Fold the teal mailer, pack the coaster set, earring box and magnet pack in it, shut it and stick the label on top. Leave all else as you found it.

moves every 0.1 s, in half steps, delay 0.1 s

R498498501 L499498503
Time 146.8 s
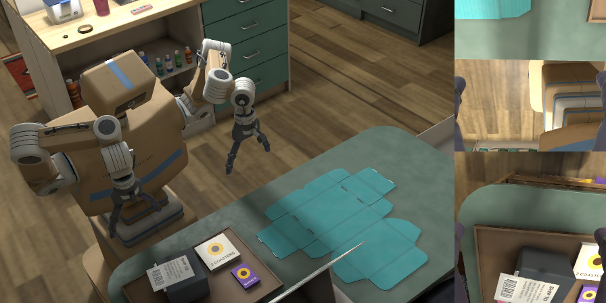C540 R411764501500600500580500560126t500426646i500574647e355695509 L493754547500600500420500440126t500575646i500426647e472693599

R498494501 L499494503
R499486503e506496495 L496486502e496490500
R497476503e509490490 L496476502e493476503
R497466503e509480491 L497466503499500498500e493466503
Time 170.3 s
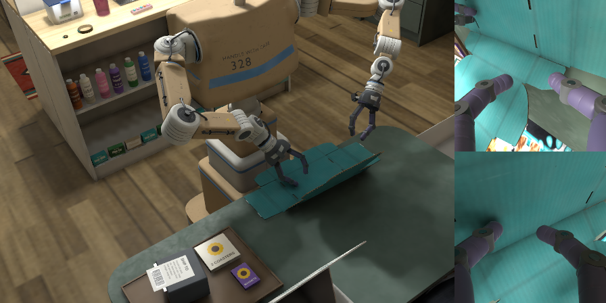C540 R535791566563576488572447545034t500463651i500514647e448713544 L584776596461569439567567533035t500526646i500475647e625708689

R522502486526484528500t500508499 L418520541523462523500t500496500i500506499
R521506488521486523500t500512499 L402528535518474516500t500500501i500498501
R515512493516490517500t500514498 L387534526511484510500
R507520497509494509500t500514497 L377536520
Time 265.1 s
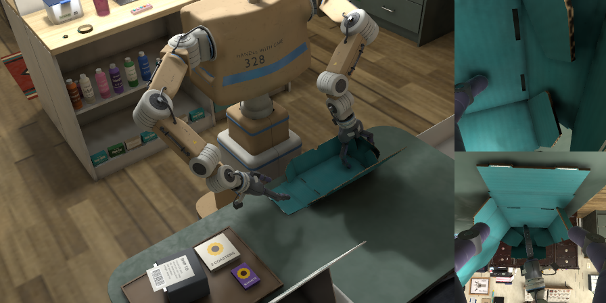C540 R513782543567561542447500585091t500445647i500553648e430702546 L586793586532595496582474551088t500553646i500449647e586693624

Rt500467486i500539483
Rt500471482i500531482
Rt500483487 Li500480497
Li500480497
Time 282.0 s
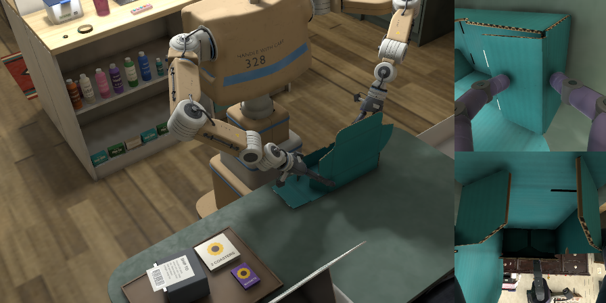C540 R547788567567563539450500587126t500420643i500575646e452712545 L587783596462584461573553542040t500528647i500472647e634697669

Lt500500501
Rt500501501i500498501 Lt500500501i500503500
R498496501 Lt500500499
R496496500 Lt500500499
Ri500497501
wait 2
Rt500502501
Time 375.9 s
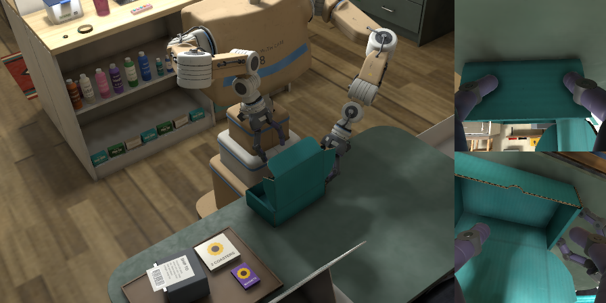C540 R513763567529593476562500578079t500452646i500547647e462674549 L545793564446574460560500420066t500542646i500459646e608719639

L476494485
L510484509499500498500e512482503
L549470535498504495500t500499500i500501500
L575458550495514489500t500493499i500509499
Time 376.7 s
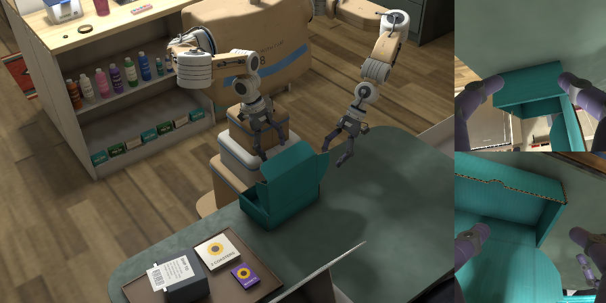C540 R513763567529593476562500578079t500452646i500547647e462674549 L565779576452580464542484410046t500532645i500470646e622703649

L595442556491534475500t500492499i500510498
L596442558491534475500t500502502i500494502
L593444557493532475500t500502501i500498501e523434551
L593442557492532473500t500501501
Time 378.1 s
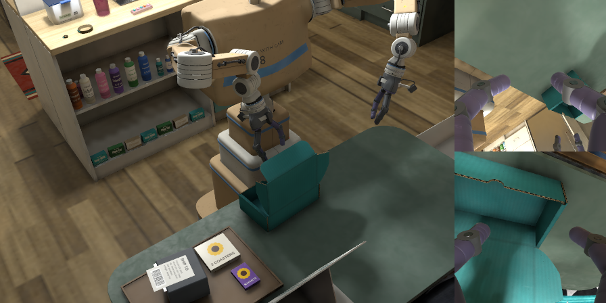C540 R513763567529593476562500578079t500452646i500547647e462674549 L598760595465589470498468405040t500529646i500472646e632682669

hold
hold
B500497501
B500487504
L496496500 B500474509
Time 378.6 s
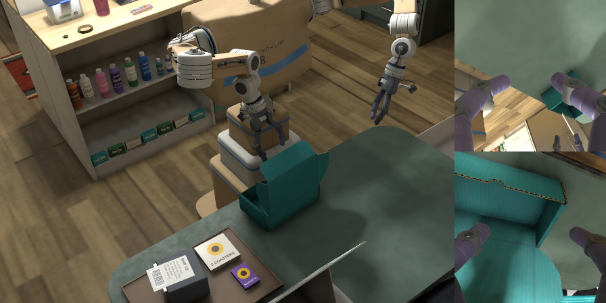C540 R513763567529593476562501578079t500452646i500547647e461674549 L598760595464589470498468405040t500529646i500472646e631682669

B500462513
B500451516
B500443519
B500440520
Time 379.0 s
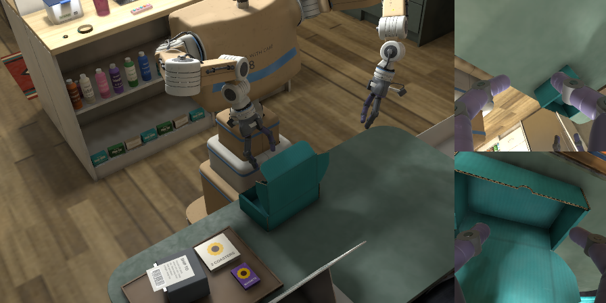C540 R503763559530593477559501581079t500452646i500547647e452674538 L587760589466589469502468405040t500529646i500472646e618682664

B500439520
B500442519
B500446518
B500454515
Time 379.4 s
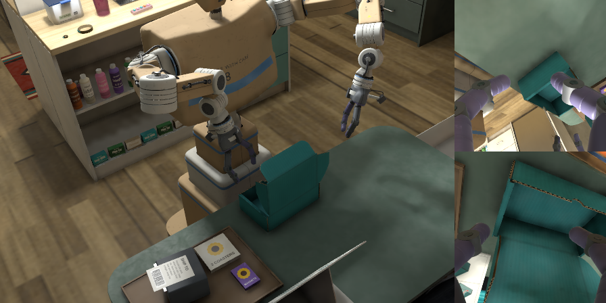C540 R486763543531593479554500584079t500452646i500547647e436674518 L568760579468589467508468406040t500529646i500472646e592682655

B500467511
B500480507
hold
hold
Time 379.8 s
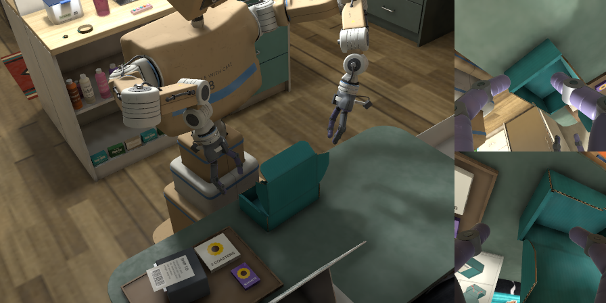C540 R479763535532593481551500586079t500452646i500547647e432674511 L560760574469589466511468406040t500529646i500472646e584682652

hold
hold
R526512515499504498500t500504500i500497500e543496518 L505494476498524490500t500501500i500499500
R558528531498508496500t500506500i500493500e587500538 L515490454496548482500i500498500
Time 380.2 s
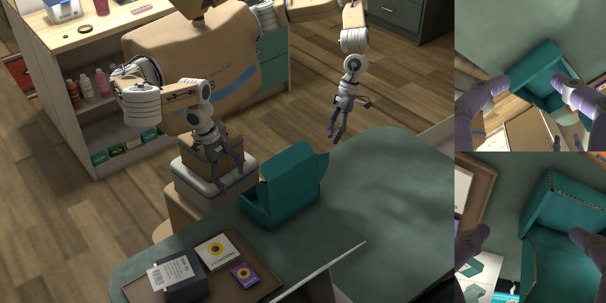C540 R480764536532593480552500586079t500452646i500547647e435673513 L561760573469589466509467406040t500529646i500472646e583681649

R573536535498508496500i500495500 L519490445497556477500
R577538536498508496500t500504500i500496500 L515490445495558478500t500501500
R584546531498506496500t500509500i500487499 L504492446494558476500t500501500
R586558521t500501500i500499500 L494496448491556475500
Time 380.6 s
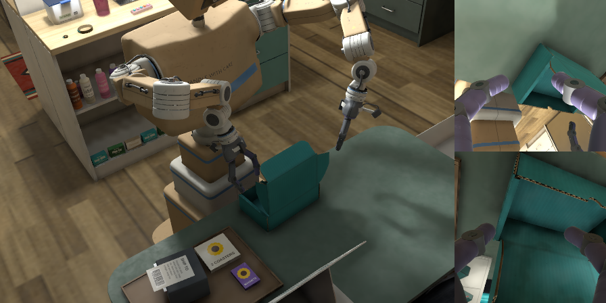C540 R494771542532592478556500583068t500457646i500542647e451677520 L564759563470592476469466411043t500530646i500471646e576677635

R575580506e546572524 L481502447489556474500
R556596493 L471510449489554474500
R530586489 L462514454489548476500
R510566493 L453514459489540481500
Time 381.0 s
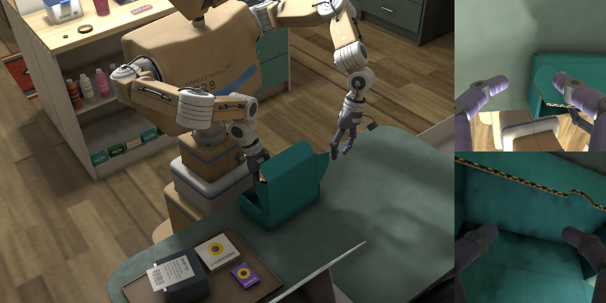C540 R511788544532592477557501582064t500459646i500540646e462692526 L562760552477595480431470434044t500530646i500470646e565676621

R499544498 L447516473492524488500
R498530501 L444516483496512495500
R496526500 L464510492
Rt500500501
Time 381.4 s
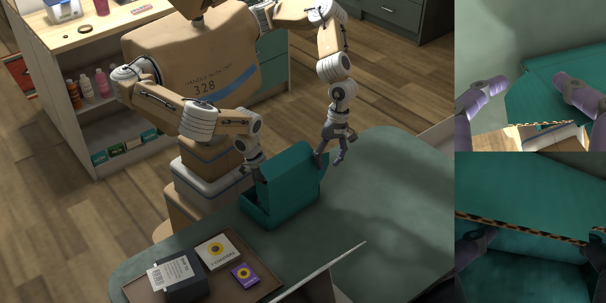C540 R513797543534591476557500582065t500458645i500540645e462700526 L550764545482596479416474452044t500530646i500470646e558677613

Ri500502502
Ri500502503
Ri500503503
Rt500501502
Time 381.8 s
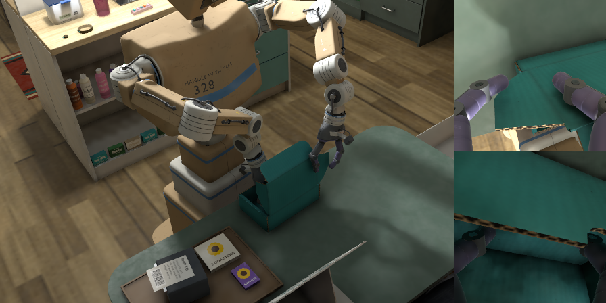C540 R513797543534591476557500582065t500458645i500540645e462700526 L550764545482596479416474452044t500530646i500470646e558677613

Ri500504503 L499496498
Ri500504503
Ri500504503
hold
R495526498i500505503
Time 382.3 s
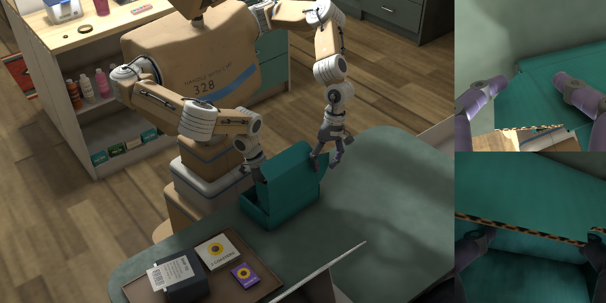C540 R513796543534591476557500582065t500458646i500540646e462700526 L550764544482596479416474452044t500530646i500470646e558677613

hold
Ri500505503 L497498503503488501500
Ri500505503 L491498510507470506500
L487498515511458510500t500501500i500499500
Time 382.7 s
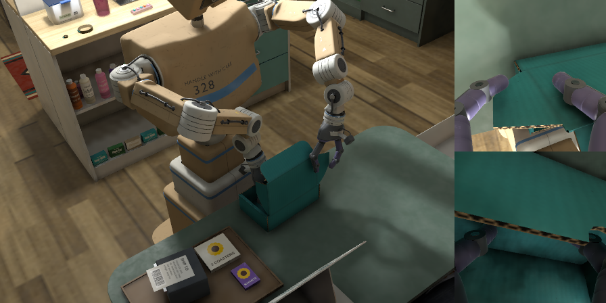C540 R512796543534591477557500582065t500459646i500540646e462700526 L549764545483596480422474443044t500530646i500470646e558677614

R496526500501500502500i500506503 L487498515512456512500
Rt500500501 L487498515511454515500t500502500i500497500
L487498515512454517500
L486498513513456518500t500503500i500497501
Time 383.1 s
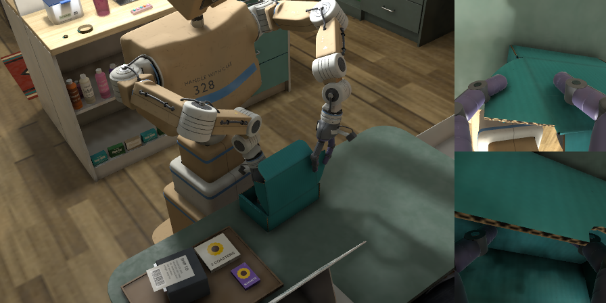C540 R512796543535591477557499582065t500458646i500540647e462700526 L546764548479596481449473418048t500532646i500468646e561679615

Rt500500501i500507502 L486498513512456521500i500497501
Ri500508502 L484498514511458524500t500503500i500497500
L484500514508460527500i500497500
Rt500499501 L484500509507460530500t500499500i500499500
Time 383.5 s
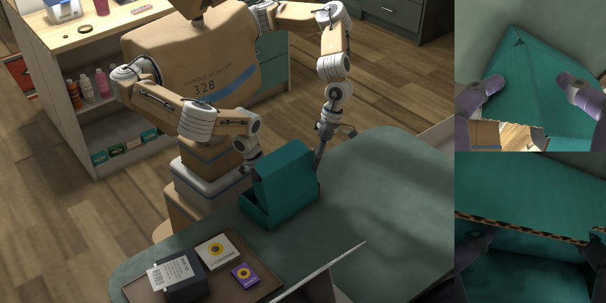C540 R512796543535591477557499582065t500459646i500540647e462700526 L543765551469593480483474405053t500535646i500466647e566684619

Ri500508502 L487502499508462533500t500499500
L488504492507466536500t500497500i500504500
Ri500509502 L490506487503468536500t500489498i500518496
Rt500499500 L492504486499472531500t500481495i500528492
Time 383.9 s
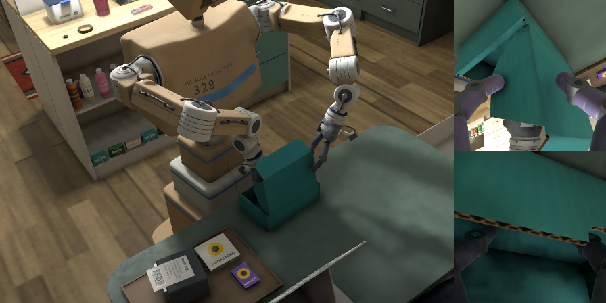C540 R512796543535591477557499582065t500459646i500540647e462700526 L541765550452584474514478404045t500531646i500469646e571692623

L493504485498476525500t500473490i500539484
Ri500510501 L493504485497480523500t500478492i500530487
L492504488499480522500t500490497i500512496
L493504490499478522500t500488497i500510498
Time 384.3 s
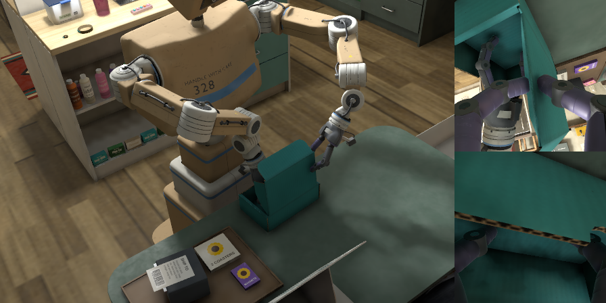C540 R512796543535591477557499582065t500459646i500540646e461700526 L539766546443574464534482408001t500512640i500495638e574700626

R496526500i500510502 L491506489499476522500t500494500i500503502
L490508487501476522500t500490498i500512497
Rt500499501i500511502 L490508487504478518500t500489496i500518491
L492506486505482517500t500487494i500524487
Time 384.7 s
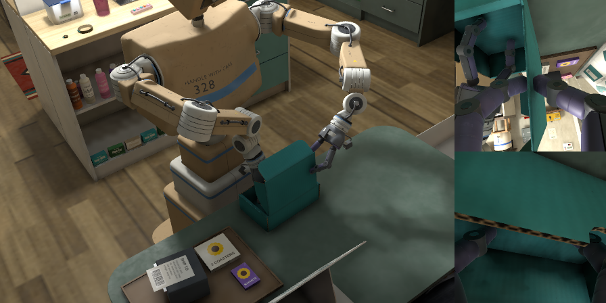C540 R513796543535591477557499582065t500458646i500540646e461700525 L539767544439565454552489415000t500509641i500492641e577707631

Ri500512502 L492508486507488515500
L490508487505494511500t500484493i500526487
hold
Lt500483492i500526486
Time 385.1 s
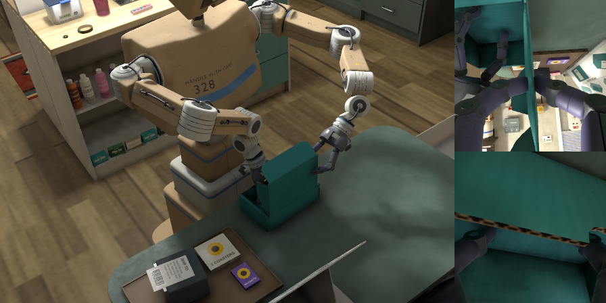C540 R513796543535591477557499582065t500458646i500540646e461700525 L540767543437561452558497419000t500509641i500493641e576709631

Ri500513502
L483506497500504496500t500486494i500522489
Rt500499502 L483504501495508489500t500488495i500520491
Ri500514502 L484502503493514485500t500494498i500510496
L487498506496520486500t500499500i500501500
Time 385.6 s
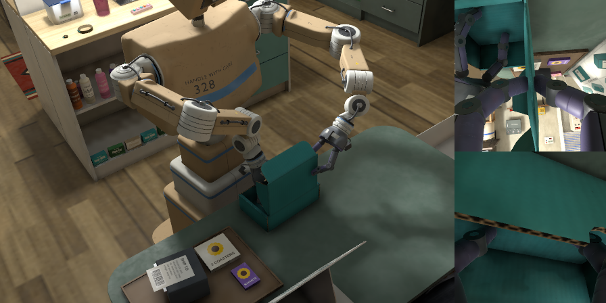C540 R512796543534591476557500582065t500459646i500541646e461700525 L540767544439563453555492417000t500509642i500493642e577708631

Rt500498501 L492496508501526487500t500502500i500498500
Rt500497501 L498492510502532486500t500504500i500497500
L516474521504528489500t500507501i500492501
Rt500496501 L546448539t500510502i500489502
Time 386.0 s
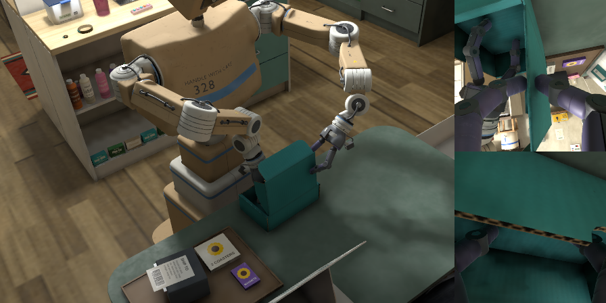C540 R512796543534591476557500582065t500460646i500541647e462700526 L539766546437569465538488408010t500515643i500488643e573700625

L564432550501504497500t500510503i500488504
Rt500495501 L568428555t500506502i500492503
Rt500495500 L552444543t500502501i500497501
L524470520i500500501
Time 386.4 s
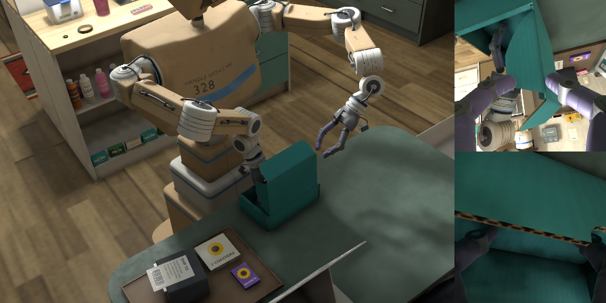C540 R512796543534591476557500582065t500459646i500541647e461700526 L553752556437570467535488407031t500524645i500477646e578691634

hold
hold
Rt500495501i500514501
Ri500515501
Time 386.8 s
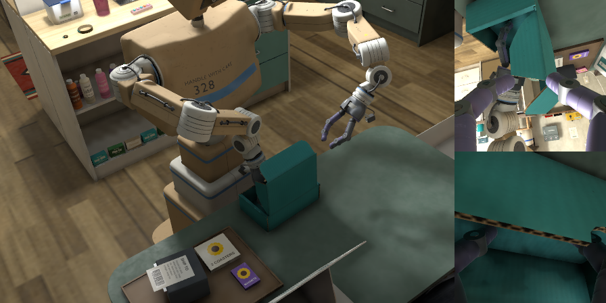C540 R512796543535591477557499582065t500459646i500540646e461700525 L554750557437570468534488407031t500524646i500477647e578690634

hold
L496500502
hold
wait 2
R494502501i500516501 L510504522
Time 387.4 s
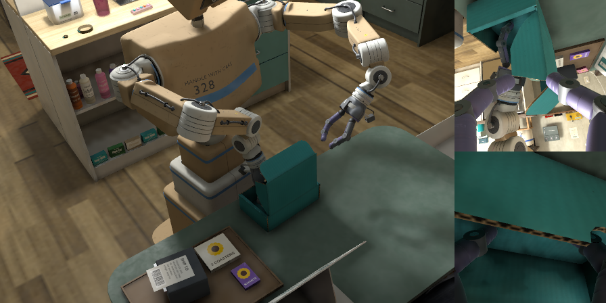C540 R512796543535591477557499582065t500459646i500540646e461700525 L554750558437570468534488407031t500524646i500477647e578690634

R491474504 L520508544
R485438511t500498500i500506500e499450498 L522510554500498500500
R470412511498498501500t500509499i500481498e491430495 L518514555501496502500t500501501i500498500
R448410506499490503500t500519497i500464495e467426480 L514524551503490503500
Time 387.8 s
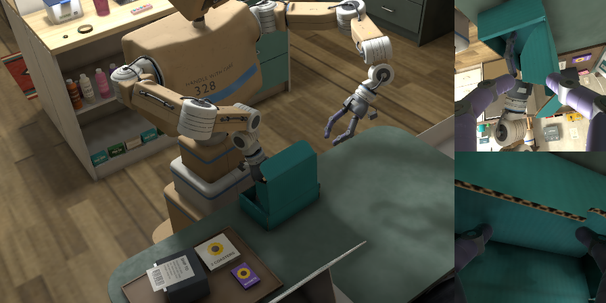C540 R510788544534591477557499582081t500454647i500552647e460690525 L559753566437570467536489407031t500524646i500477647e583692645

R428420495500480504500t500497499i500498499 L508532542506484504500t500503500i500497499
R406444476501466506500 L506542537509478505500t500502500
R397470456501454508500t500494501i500509501 L505546535510474507500t500503500i500497500
R404492431501444508500t500491500i500512500 L502550534508472508500
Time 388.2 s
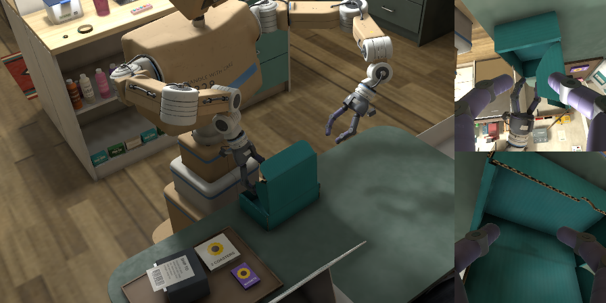C540 R494774541535592484540501592069t500456646i500542646e440681513 L561761575439570462548494412036t500527646i500474646e587699656

R420508413500442509500t500495500i500507500 L501544532507476506500
R428520398500442509500t500488500i500512500e345530466 L501528522506484504500i500499500
R437522392501442508500t500496500i500505500
R440524389501442508500t500491500i500510500
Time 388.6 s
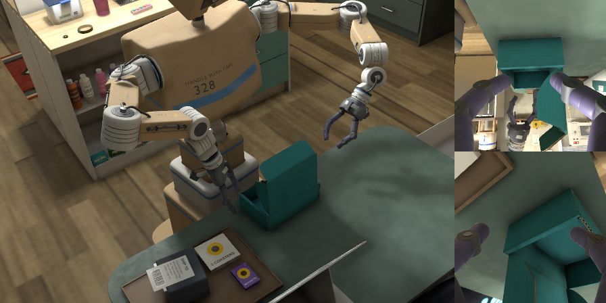C540 R478776522533594498499502600087t500447646i500551647e407686504 L562769580443569457560500420039t500528646i500473647e587703663

R440524391500442509500t500497500i500504500
R443522392497442508500t500490500i500510500
R445520397499446507500
R466512438498466505500e516514497
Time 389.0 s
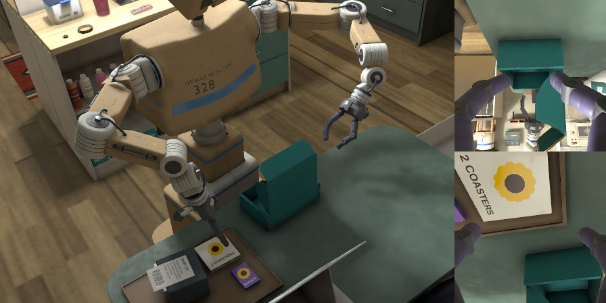C540 R465782498525596512457500590104t500439646i500560647e401689504 L562769580443570457560500420040t500528646i500472647e587703663

R487502482e508510499
hold
hold
hold
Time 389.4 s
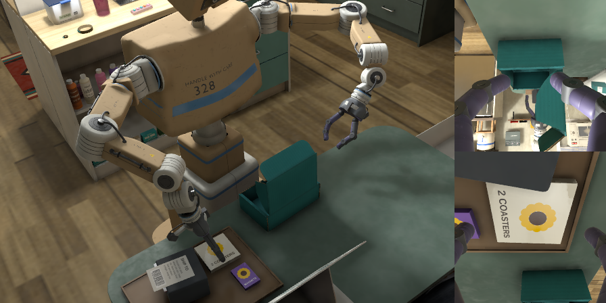C540 R462783493522597514448500586111t500436646i500563647e401690504 L562769580443570457560500420040t500528646i500472647e587703663

hold
R507528506
R516554511
R513552510
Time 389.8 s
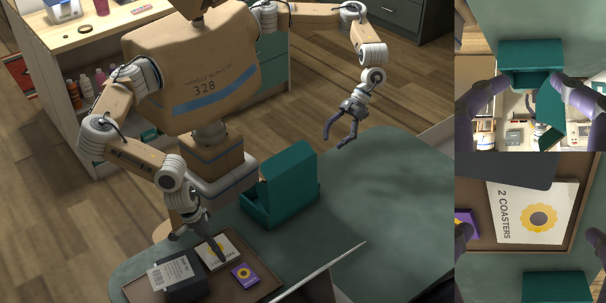C540 R463788494522597514448500586111t500436646i500563647e404693504 L562769580443570457560500420040t500528646i500472647e587703663

R508538508
R502518505
L499498503
R499500503
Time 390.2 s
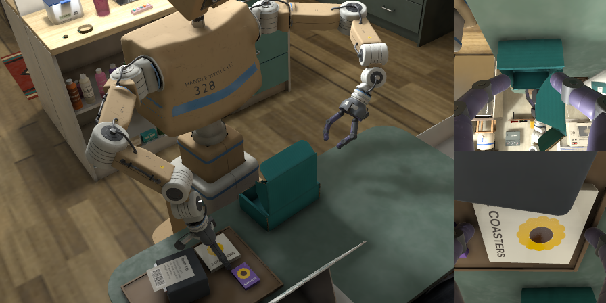C540 R465794495522597514448500586111t500436646i500564647e406696503 L562769580443570457560500420040t500528646i500472647e587703663

Rt500504500i500496500
Rt500508501i500491502
R498500501499500498500t500515502i500479503
Rt500521501i500467501
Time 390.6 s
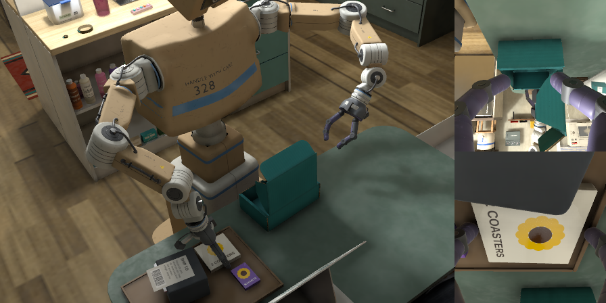C540 R465794495522597514448499586102t500443647i500562647e406696503 L562769580443570457560500420040t500528646i500472647e587703663

R500502500i500468501
R500502500497500499500t500511500i500475501
Ri500474501
R499504498t500519499i500462498
R499506498t500523498i500458497
Rt500525498i500453496
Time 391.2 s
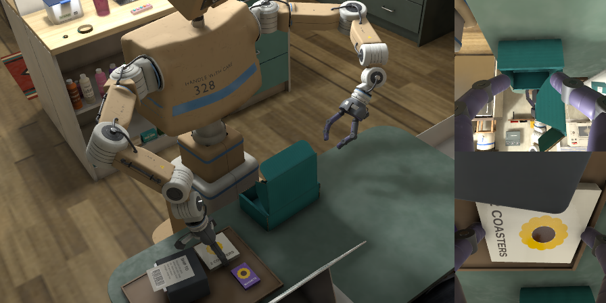C540 R465794495522597515448499585094t500448647i500559647e407696503 L562769580443570457560500420040t500528646i500472647e587703663

Rt500528496i500450493
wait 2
Rt500527497
hold
Rt500524498i500454495
R501502497t500523498i500455496
R502500495t500522498i500456496
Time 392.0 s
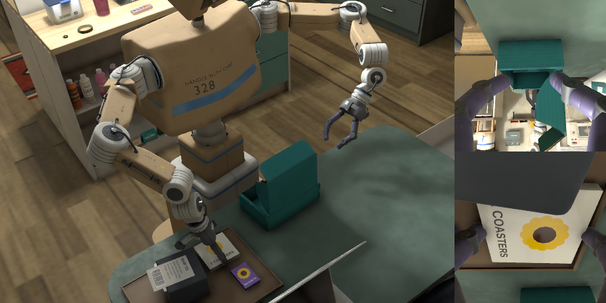C540 R465795495522597514448499585093t500449647i500559647e407697503 L562769580443570457560500420040t500528646i500472647e587703663

R502498495i500458497
R504500494t500516500i500468500
Rt500506500i500490501
R501502497t500499500i500501500
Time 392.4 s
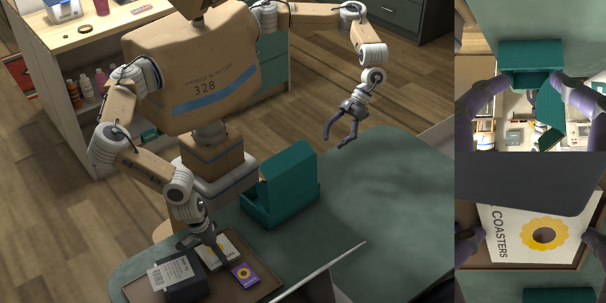C540 R466795494522597514448499586094t500448646i500559646e407697503 L562769580443570457560500420040t500528646i500472647e587703663

Rt500497500i500503500
R500502500i500502501
Rt500497500
Rt500497500
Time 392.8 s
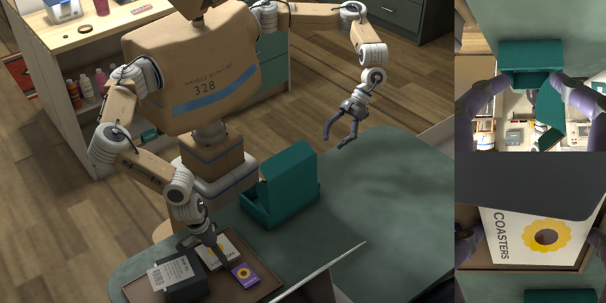C540 R466795494522597513448500586099t500447646i500563647e407697503 L562769580443570457560500420040t500528646i500472647e587703663

Rt500497500
Rt500501500i500492501
Rt500514500i500474502
Rt500526498i500456499
Rt500530497i500452497
R498500501t500530496i500453496
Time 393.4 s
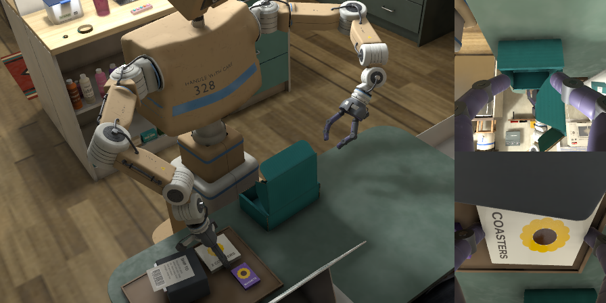C540 R466795494522597514448500586094t500449647i500559647e407697503 L562769580443570457560500420040t500528646i500472647e587703663

Ri500453495
hold
Ri500452495
hold
R498482505500504500500
R499450512500512500500
R502416523499524498500i500454496
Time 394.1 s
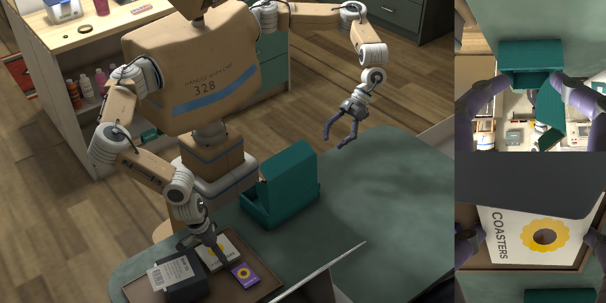C540 R466794494522597514449500586093t500449646i500559647e407696503 L562769580443570457560500420040t500528646i500472647e587703663

R504396538500538500500e466448507
R504408549501550502500t500528497i500455496
R505434555501556502500
R504464557503560501500
